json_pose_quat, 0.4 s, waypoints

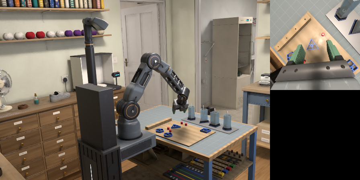R 522 -4 136, 35 51 -79, 83 -56 1, 67. Base. Camera -852 -1131 695, 64 74 -22, 75 -66 -6
{"arm": {"position": [0.522, -0.004, 0.136], "rotation": [0.151, -0.833, -0.447, -0.289], "gripper": 0.067}, "base": [0.000, 0.000, 0.000]}

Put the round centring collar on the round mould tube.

{"arm": {"position": [0.372, -0.036, 0.082], "rotation": [0.203, -0.751, -0.565, -0.273]}}
